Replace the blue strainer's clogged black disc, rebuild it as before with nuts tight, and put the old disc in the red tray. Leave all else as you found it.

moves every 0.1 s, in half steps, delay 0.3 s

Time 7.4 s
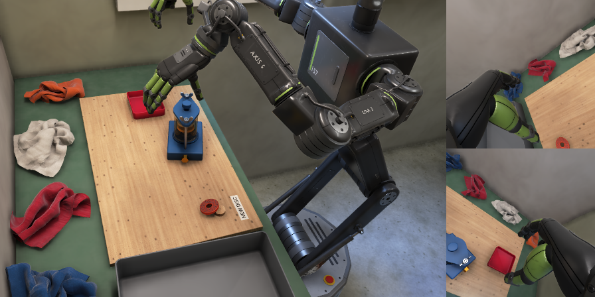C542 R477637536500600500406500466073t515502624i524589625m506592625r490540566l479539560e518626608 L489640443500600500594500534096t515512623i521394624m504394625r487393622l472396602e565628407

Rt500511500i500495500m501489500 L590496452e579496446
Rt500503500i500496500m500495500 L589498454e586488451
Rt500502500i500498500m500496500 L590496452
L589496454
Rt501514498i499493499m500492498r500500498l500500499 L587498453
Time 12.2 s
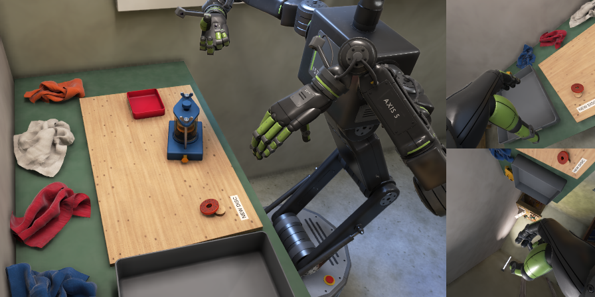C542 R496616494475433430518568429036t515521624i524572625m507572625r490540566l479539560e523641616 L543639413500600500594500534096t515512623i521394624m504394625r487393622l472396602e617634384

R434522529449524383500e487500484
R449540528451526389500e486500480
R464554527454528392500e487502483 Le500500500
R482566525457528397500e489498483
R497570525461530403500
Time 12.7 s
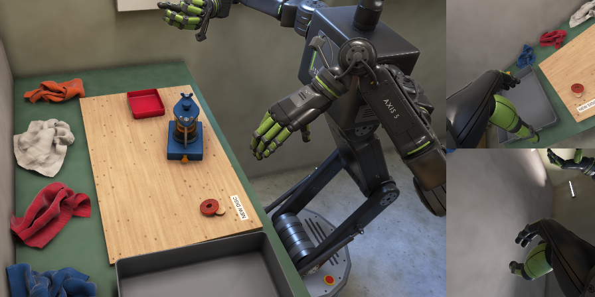C542 R472616502406483470532488406036t515521624i524572625m507572625r490540566l479539560e519641612 L543639413500600500594500534096t515512623i521394624m504394625r487393622l472396602e617634384

R511570523467532409500
R522570523473534416500
R532566522479536424500
R539558523483536430500e490492486
R542550524488534438500
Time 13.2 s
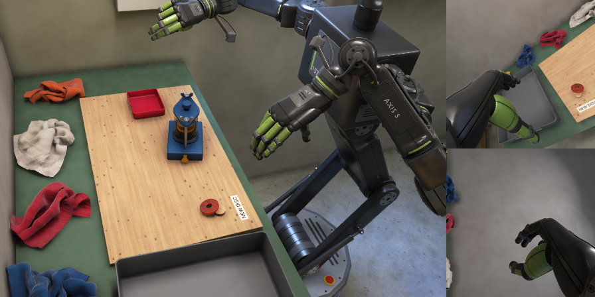C542 R470638509423562488472449419036t515521624i524572625m507572625r490540566l479539560e516641608 L543639413500600500594500534096t515512623i521394624m504394625r487393622l472396602e618633384

R542542524492532446500
R542538524496530452500
R539530523500526460500
R537522520500524466500
R532516518501520473500
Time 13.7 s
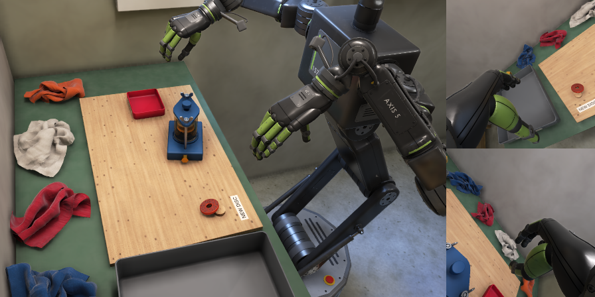C542 R482655515468595494424471442036t515521624i524572625m507572625r490540566l479539560e515640605 L543639413500600500594500534096t515512623i521394624m504394625r487393622l472396602e618633384

R526512516503516480500
R519508511503512486500
R514504509502508490500
R509502505
hold
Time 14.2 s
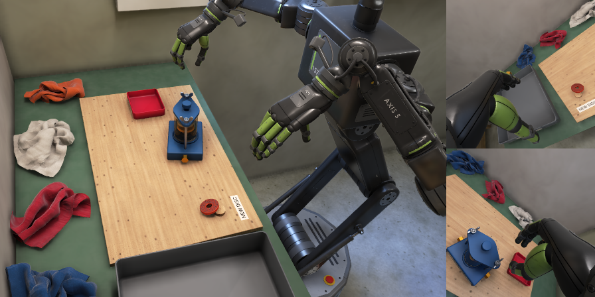C542 R492661520494600498409494458036t515521624i524572625m507572625r490540566l479539560e513640603 L543639413500600500594500534096t515512623i521394624m504394625r487393622l472396602e618633384

hold
R501498503
hold
hold
hold
R499498502
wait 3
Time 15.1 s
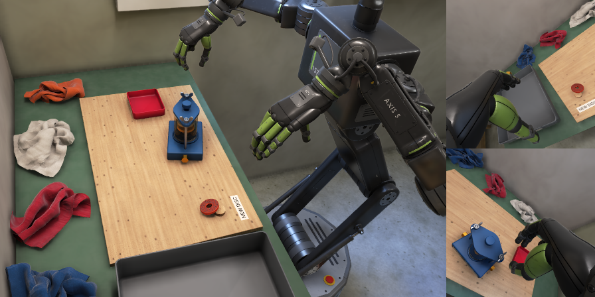C542 R493661520498600499408497460036t515521624i524572625m507572625r490540566l479539560e513640603 L543639413500600500594500534096t515512623i521394624m504394625r487393622l472396602e618633384

R498508499
R496522494
R490540488
R483556481
R478568477
R478572477
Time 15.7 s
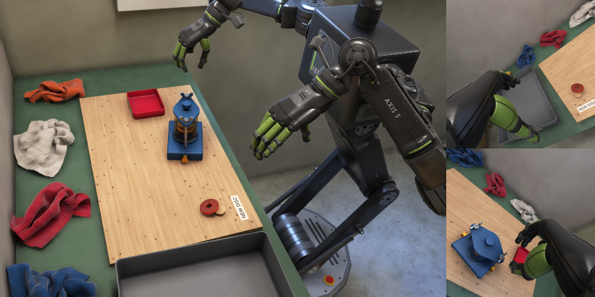C542 R492664520498600499408498461036t515521624i524572625m507572625r490540566l479539560e513641603 L543639413500600500594500534096t515512623i521394624m504394625r487393622l472396602e618633384

R485562484
R491548490
R497532497
R501524503
R509512510
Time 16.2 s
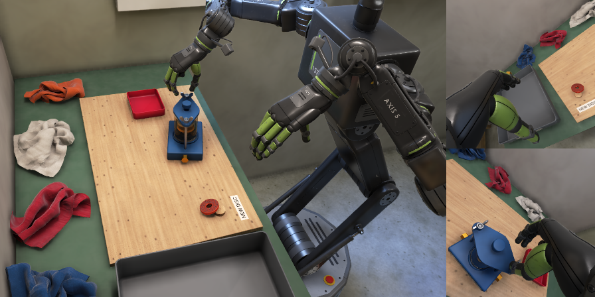C542 R486683514498600500408498460036t515521624i524572625m507572625r490540566l479539560e513652599 L543639413500600501594500534096t515512623i521394624m504394625r487393622l472396602e618633384

R513502516
R512496519
R509496522
R504498523
R498498523
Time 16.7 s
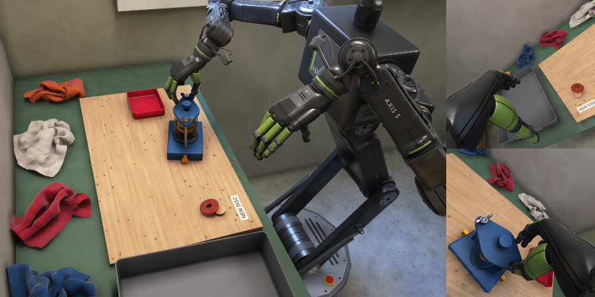C542 R487687515497600499408497460036t515521624i524572625m507572625r490540566l479539560e514653601 L543639413500600500594500534096t515512623i521394624m504394625r487393622l472396602e618633384

R492498523
R487498519498500499500
R474498514t498499500
R466496507
R465496490e488494485
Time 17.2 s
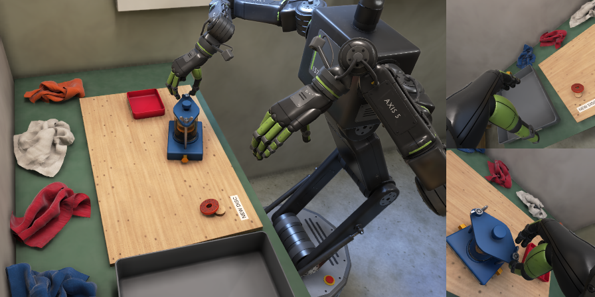C542 R487687521497600499408497461036t516522624i524572625m507572625r490540566l479539560e517653607 L543639413500600501594500534096t515512623i521394624m504394625r487393622l472396602e618633384

R474496473
R492496463t499503500
R510496461t501503500
R530496470t502503500
R543496486t503502500
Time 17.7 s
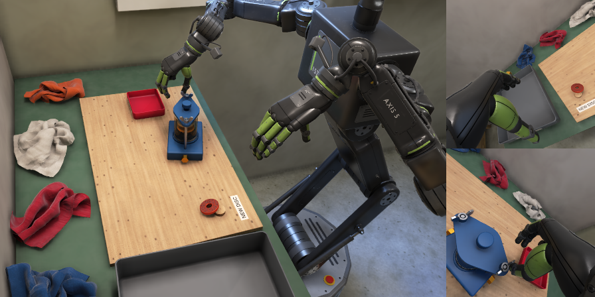C542 R479687519498600499408498461038t513519624i524572625m507572625r490540566l479539560e515652604 L543639413500600500594500534096t515512623i521394624m504394625r487393622l472396602e617634384

R543498509t503500500
R537500528
R517498540t502498500
R496498545
R478500537t500498500
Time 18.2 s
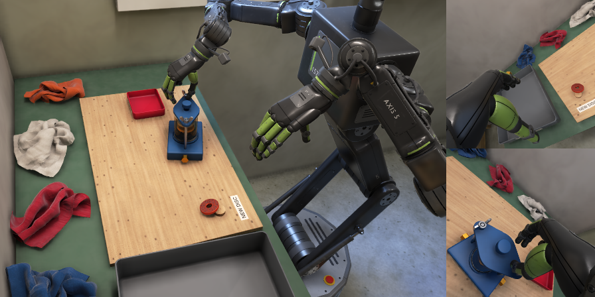C542 R486687513498600499408497460033t515524624i524572625m507572625r490540566l479539560e513653600 L543639412500600501594500534096t515512623i521394624m504394625r487393622l472396602e617634384

R464498523t498498500
R460498500
R464498481t497500500
R480498467e480496467
R498496459
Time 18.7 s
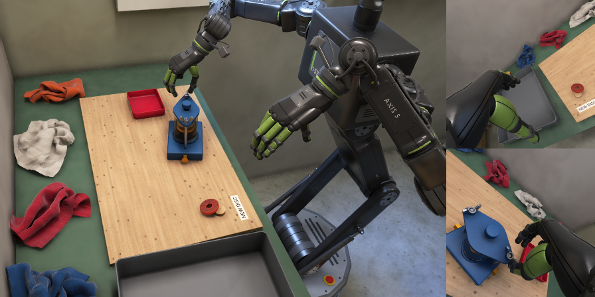C542 R484687522498600499408497461037t517521624i524572625m507572625r490540566l479539560e518652608 L543639413500600500594500534096t515512623i521394624m504394625r487393622l472396602e617634384

R520496463t501503500
R537496475
R544498495t503502500
R543498516
R528498534t502499501
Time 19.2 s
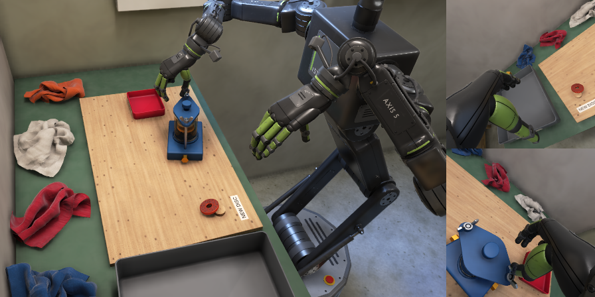C542 R480686514498600499408498460037t512521624i524572625m507572625r490540566l479539560e513652600 L543639413500600500594500534096t515512623i521394624m504394625r487393622l472396602e617634384

R511498545t501498501
R489498541
R471500532t499498500
R461500513t498498500
R459498496
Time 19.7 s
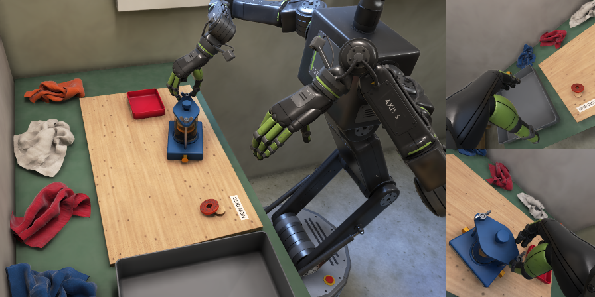C542 R489686518497600498408497461034t517523625i524572625m507572625r490540566l479539560e516652605 L543639413500600501594500534096t515512623i521394624m504394625r487393622l472396602e618634384

R470496476t497501499
R484496462
R506498460t500503499
R526498465t502503500
R541496481e492496482
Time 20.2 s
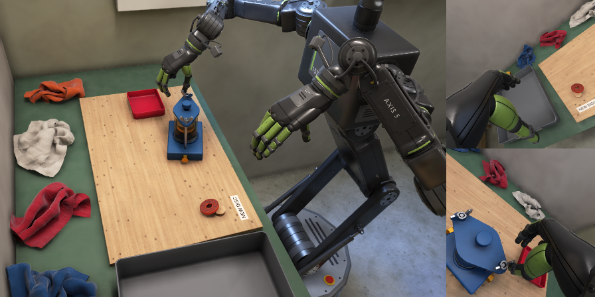C542 R479686519498600499408498461039t513518625i524572625m507572625r490540566l479539560e515652603 L543639413500600500594500534096t515512623i521394624m504394625r487393622l472396602e617634384

R546496502t503501500
R538498524
R524500539
R503498544t500497500
R483498541t500497501
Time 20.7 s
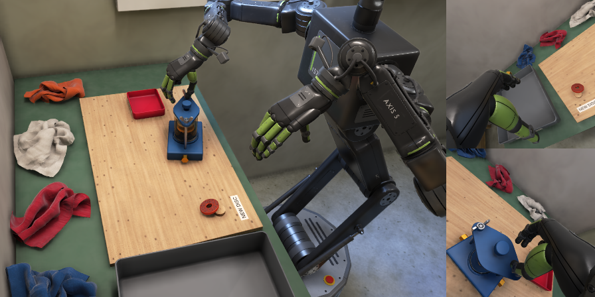C542 R487686514497600498408497460033t515524624i524572625m507572625r490540566l479539560e514652601 L543639412500600501594500534096t515512623i521394624m504394625r487393622l472396602e618634384

R467498526t499497501
R459498508
R462498486t498500500
R473498469
R493498461t499503499
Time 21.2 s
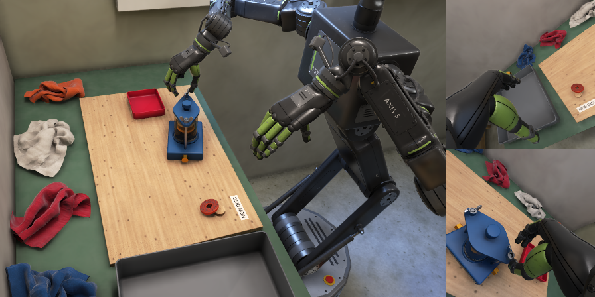C542 R484686522498600499408497461038t517519625i524572625m507572625r490540566l479539560e517652608 L543639413500600500594500534096t515512623i521394624m504394625r487393622l472396602e617634384

R512496460t500504499
R532496471 L504498501
R543496486t503502500e494498487
R543498509e504496508
R536498530e513496524
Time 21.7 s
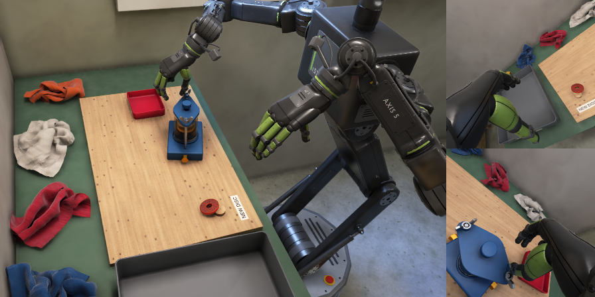C542 R480686514498600498408497460036t513522624i524572625m507572625r490540566l479539560e513653599 L543639413500600500594500534096t515512623i521394624m504394625r487393622l472396602e617634384

R517500542t501498501e519496535
R496500545e522492540
R476498536
R468498523t499499500
R492502505
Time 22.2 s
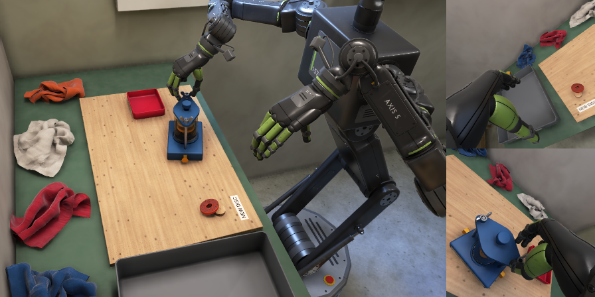C542 R488686519498600499408497461035t516522624i524572625m507572625r490540566l479539560e516651606 L543639413500600501594500534096t515512623i521394624m504394625r487393622l472396602e618634384

R521506495
R532506488
R529506489
R517504494
hold
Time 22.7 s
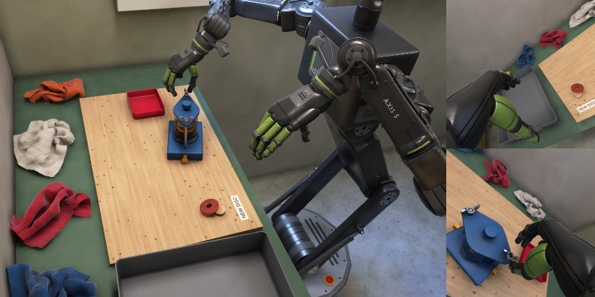C542 R486687522498600498408497461036t515521625i524572625m507572625r490540566l479539560e518651608 L543639413500600500594500534096t515512623i521394624m504394625r487393622l472396602e617634384

hold
hold
R501498503t500506500i500495500m500495500
R501496504
Rt500506500i500495500m500495500
R501498503502500501500t500505500i500495500m500495500
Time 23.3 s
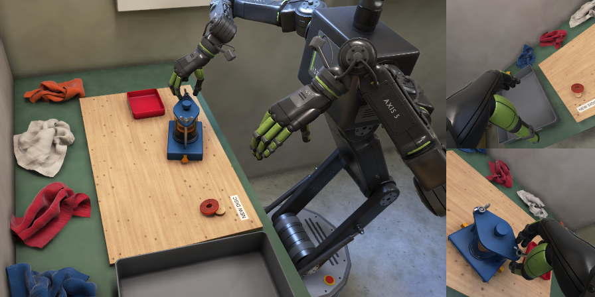C542 R489688520498600499408497461036t515521625i524572625m507572625r490540566l479539560e517652607 L543639413500600500594500534096t515512623i521394624m504394625r487393622l472396602e617634384

Rt500505500i500495500m500495500
R502498501500500500500t500505500i500495500m500495500
Rt500505500i500495500m500495500
Rt500505500i500495500m500495500
Rt500505500i500495500m500495500
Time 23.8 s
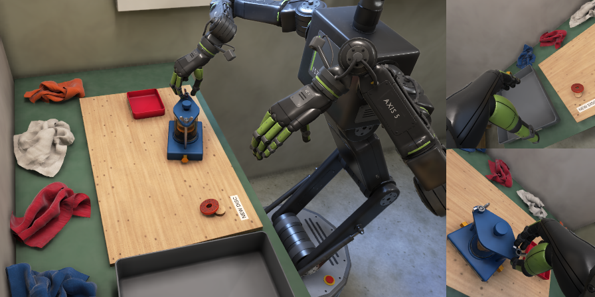C542 R489688521498600499408498460020t515529625i524564625m506564625r490540566l479539560e517652607 L543639413500600500594500534096t515512623i521394624m504394625r487393622l472396602e617634384

Rt500501500i500495500m499500500
R501490503t500503499i500499500m500499500
R501480503t500508497i499498498m500497498r500500499l500500499
R501466503t500511497i499497498m500495498r500500497l501500497
R500458506t500509497
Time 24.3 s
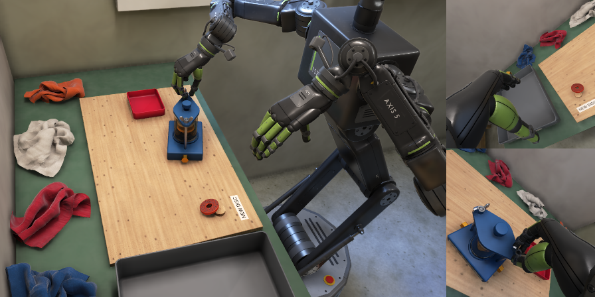C542 R489687520498600499408498461010t515534625i524558626m506559626r490540566l479539560e517652607 L543639413500600500594500534096t515512623i521394624m504394625r487393622l472396602e617634384

R495464526i499496499m500495498r500500497l501501497
R492480546r500500497l501500497
R490498556m500494498r500500497
R491516559r500500497l500500498
R491540559
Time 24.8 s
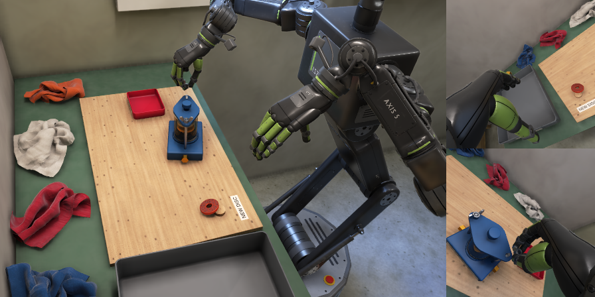C542 R489680523498600499408498460008t516536624i524558625m506560626r490540563l479539557e517649608 L543639413500600501594500534096t515512623i521394624m504394625r487393622l472396602e617634384

R490560558r500501497l500500498
R488574562
R489580564i500497499l500501498
R489582566
R489582566m499494497r499501499
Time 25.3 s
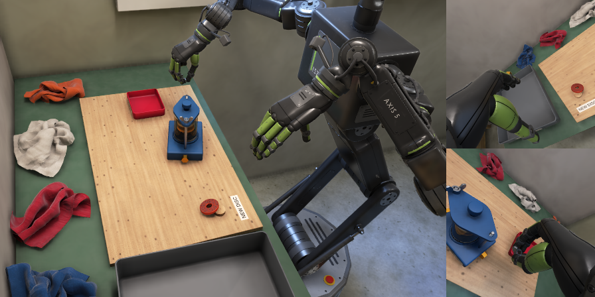C542 R485689540498600499408498460008t515535624i523557625m507559626r490540558l479540553e532650625 L543639413500600500594500534096t515512623i521394624m504394625r487393622l472396602e617634384

R490578558
R492574544t500509497i499497499r500501499l500501499
R497562525t500508498m500495498r500502499
R501548509
R502534501
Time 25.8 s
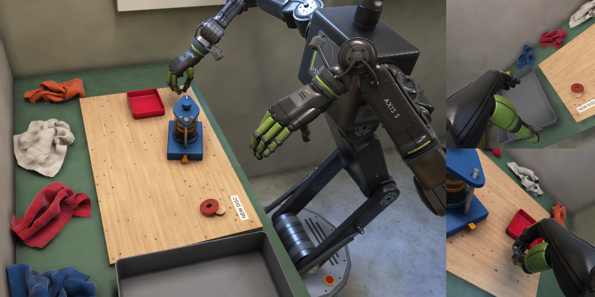C542 R482710556498600500408498460008t515535624i524557625m506559625r490541557l478541552e541649632 L543639413500600500594500534096t515512623i521394624m504394625r487393622l472396602e617634384

R503522499
R502510501
hold
hold
hold
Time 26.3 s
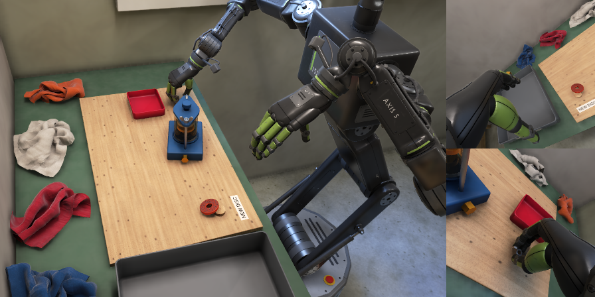C542 R481723559498600500408498460008t515535625i524557625m506559625r490543556l478542551e542652632 L543639413500600500594500534096t515512623i521394624m504394625r487393622l472396602e617634384

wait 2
R501496498e494492498
Re493494495
hold
R504500499
R503498499498500499500
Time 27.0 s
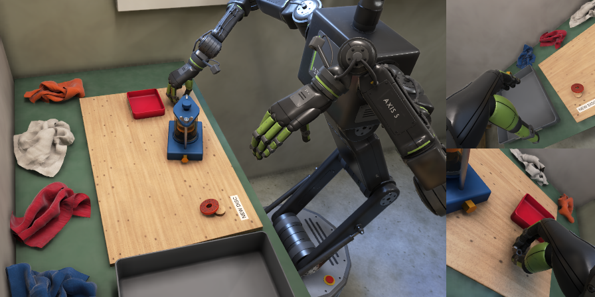C542 R481723559498600500408498460008t515535625i524557625m506559625r490543556l478542551e541652632 L543639413500600500594500534096t515512623i521394624m504394625r487393622l472396602e617634384

Rt500506498i500498499m500496498
Rt500502500i500499500m500499500
Rt500499500i500501500m500501500
Rt500497500i500503500m500503500
Rt500495500i500505500m500505500
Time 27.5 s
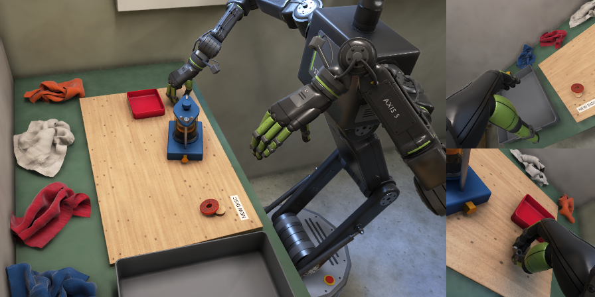C542 R481723558498600499408498460008t515535625i524557625m506559625r490543556l478542551e541651632 L543639413500600500594500534096t515512623i521394624m504394625r487393622l472396602e617634384

Rt500488499i500513500m500512499r500498503l500499504
Rt500491500i500511501m500509500r500497504l500499503
Ri500507500m500505500r500499505l501498506
Rr500499503l500500503
Rl500500503
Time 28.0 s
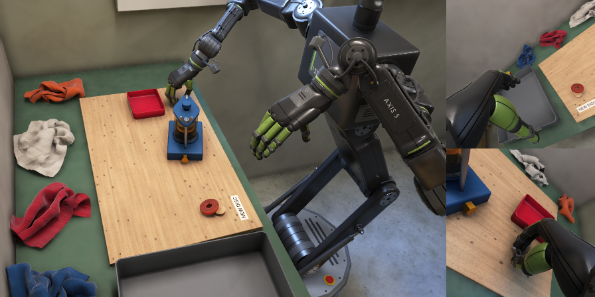C542 R481723558498600499408498460021t515529625i524563625m506566625r490543557l478541552e541651632 L543639413500600500594500534096t515512623i521394624m504394625r487393622l472396602e617634384

Rr500500502l500500502
Rr500500502
Rr500500502
Rr500500502l501500501
Rr500500502
R502496501t500498500i500502500m500502500r500500502
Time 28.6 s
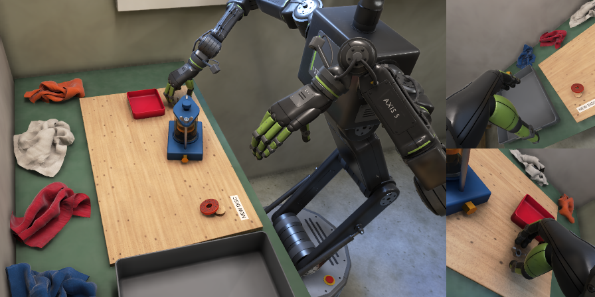C542 R481723558498600499408498460033t515523625i524570625m506571625r490540564l478540559e541651632 L543639413500600500594500534096t515512623i521394624m504394625r487393622l472396602e617634384

R502484501l500499501
R502470501
R502452501
R503434499
R504428482
R507426462
